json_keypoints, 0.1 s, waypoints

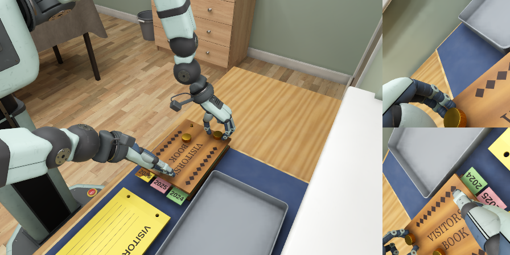R 435 179 146, 19 98 -3, 33 -9 -94, 26, tips 47 87 62, 22 121 81, 4 129 86, -15 121 82. L 483 341 67, 0 -1 -100, -98 -21 0, 32, tips 12 -17 104, 20 -61 106, 5 -62 105, -8 -34 55. Base. Camera 717 -154 595, -40 61 -68, 84 55 1
{"right": {"points": [412.9, 60.9, 149.2, 427.7, 180.8, 167.0, 442.7, 176.7, 124.2], "thumb": [46.5, 87.0, 62.1], "index": [22.1, 121.4, 80.7], "middle": [3.8, 129.0, 85.9], "ring": [-14.7, 121.4, 82.0]}, "left": {"points": [483.1, 341.7, 187.3, 457.9, 335.3, 67.3, 508.8, 346.1, 67.4], "thumb": [12.4, -17.0, 104.2], "index": [19.6, -61.5, 105.6], "middle": [4.8, -61.7, 105.1], "ring": [-8.3, -33.8, 55.3]}, "base": [0.0, 0.0, 0.000]}

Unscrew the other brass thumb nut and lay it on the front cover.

{"right": {"points": [412.8, 60.2, 146.8, 427.3, 180.4, 163.8, 442.5, 175.6, 119.3], "thumb": [46.4, 87.5, 62.6], "index": [22.2, 122.5, 79.9], "middle": [0.3, 132.5, 80.4], "ring": [-14.6, 121.1, 82.1]}, "left": {"points": [484.2, 342.4, 187.6, 458.8, 335.2, 67.6, 510.3, 346.6, 67.6], "thumb": [12.2, -16.8, 104.2], "index": [19.6, -61.7, 104.8], "middle": [4.9, -61.8, 105.1], "ring": [-8.3, -33.8, 55.4]}, "base": [0.0, 0.1, 0.000]}
